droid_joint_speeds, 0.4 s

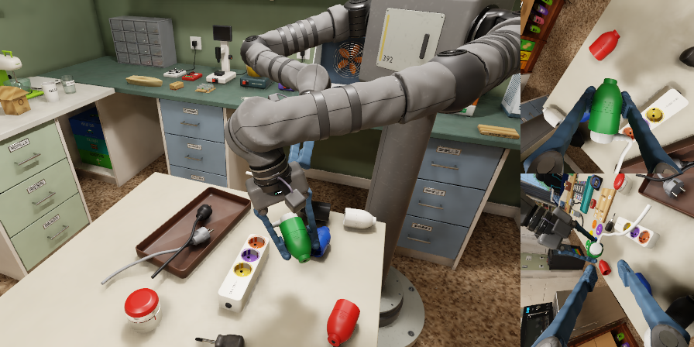R joints 73 27 -91 118 38 -63 144, 541 101 968, 62 59 -52, 0 -67 -75, 38. L joints 87 15 -102 41 -129 122 52, 645 249 899, -26 22 -94, 89 -33 -32, 42. Camera 956 603 1345, -45 -72 -53, -85 53 1

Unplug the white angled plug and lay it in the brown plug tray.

[0.00, 0.00, 0.00, 0.00, 0.00, 0.00, 0.00, 0.70, -0.11, 0.22, 0.30, 0.19, 0.18, 0.18, 0.92, 0.74]
